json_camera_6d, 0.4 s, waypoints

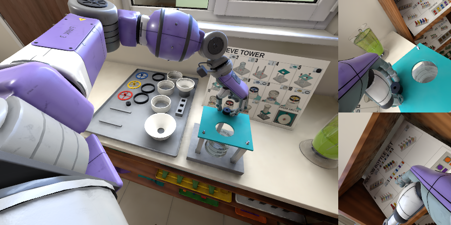R 331 434 148, 61 -57 55, 79 44 -42, 96, tips 15 -12 123, 21 106 124, 4 106 125, -13 107 122. L 203 -9 473, -1 69 73, -91 -31 28, 28, tips 15 -25 124, 24 -68 125, 7 -68 125, -10 -42 60. Base. Head 50 46. Camera 500, 0 -69 -72
{"right": {"position": [0.331, 0.434, 0.148], "rotation": [0.001, -0.691, -0.723, 0.791, 0.442, -0.422], "gripper": 0.096, "thumb": [0.015, -0.012, 0.123], "index": [0.021, 0.106, 0.124], "middle": [0.004, 0.106, 0.125], "ring": [-0.013, 0.107, 0.122]}, "left": {"position": [0.203, -0.009, 0.473], "rotation": [-0.414, 0.658, -0.629, -0.910, -0.306, 0.279], "gripper": 0.028, "thumb": [0.015, -0.025, 0.124], "index": [0.024, -0.068, 0.125], "middle": [0.007, -0.068, 0.125], "ring": [-0.010, -0.042, 0.060]}, "base": [0.000, 0.000, 0.000], "head": [0.869, 0.809]}

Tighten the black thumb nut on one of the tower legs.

{"right": {"position": [0.331, 0.434, 0.148], "rotation": [0.001, -0.691, -0.723, 0.791, 0.443, -0.422], "gripper": 0.096, "thumb": [0.015, -0.012, 0.123], "index": [0.021, 0.106, 0.124], "middle": [0.004, 0.106, 0.125], "ring": [-0.013, 0.107, 0.122]}, "left": {"position": [0.204, -0.009, 0.472], "rotation": [0.165, 0.714, -0.681, -0.986, 0.118, -0.115], "gripper": 0.028, "thumb": [0.015, -0.025, 0.124], "index": [0.024, -0.068, 0.125], "middle": [0.007, -0.069, 0.125], "ring": [-0.010, -0.040, 0.065]}, "base": [0.000, 0.000, 0.000], "head": [0.869, 0.809]}
